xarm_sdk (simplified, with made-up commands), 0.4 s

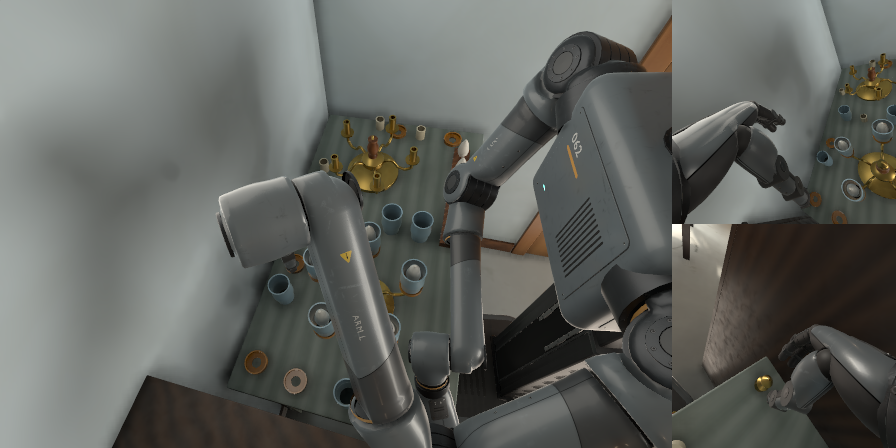R 257 247 84, 1 -1 -100, -24 97 -1, 49, tips 17 14 123, 27 80 124, 6 79 124, -13 40 66. L 559 49 524, 0 -1 -100, -62 78 -1, 96, tips 17 13 122, 29 -106 123, 6 -107 125, -13 -40 67. Base. Camera 394 319 1018, 12 -51 -86, -99 -9 -8
right.set_servo_cartesian([256.8, 247.0, 83.5, -179.3, 0.2, -166.0])
right.set_gripper_position(436)
right.move_thumb(17.0, 13.8, 123.2)
right.move_index(26.5, 79.7, 124.4)
right.move_middle(5.6, 79.3, 124.4)
right.move_ring(-13.1, 39.9, 66.4)
left.set_servo_cartesian([558.6, 49.0, 524.3, -179.6, 0.0, -141.5])
left.set_gripper_position(850)
left.move_thumb(16.9, 13.0, 121.9)
left.move_index(29.1, -106.0, 123.5)
left.move_middle(5.6, -106.9, 124.6)
left.move_ring(-13.1, -40.1, 67.0)
base.move(0.0, 0.0, 0.0)

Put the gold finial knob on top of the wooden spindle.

right.set_servo_cartesian([256.4, 252.9, 65.8, -179.3, 0.2, -166.5])
right.set_gripper_position(438)
right.move_thumb(17.0, 13.6, 123.2)
right.move_index(26.6, 80.2, 124.2)
right.move_ring(-13.2, 39.8, 66.4)
left.set_servo_cartesian([558.9, 48.0, 524.2, -179.6, 0.0, -141.5])
left.move_thumb(16.9, 12.7, 122.0)
left.move_ring(-12.9, -40.2, 66.9)
